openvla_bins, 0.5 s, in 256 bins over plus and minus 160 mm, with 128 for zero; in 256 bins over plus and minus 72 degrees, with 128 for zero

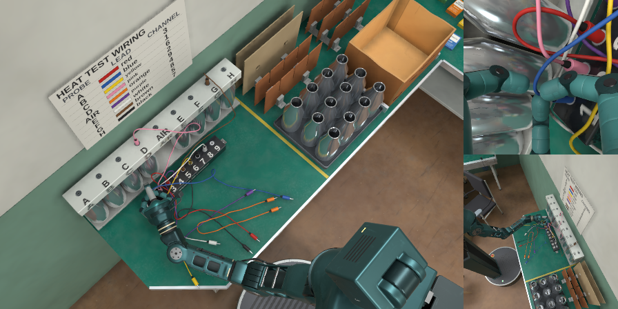R -279 124 1495, -43 -56 71, 19 71 68, 9, tips 0 -21 136, 7 4 133, -7 4 133. Base. Camera 1505, 1 -39 -92

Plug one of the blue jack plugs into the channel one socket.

128 125 119 128 128 128 10 128 128 128 128 128 128 128 128 128 128 128 128
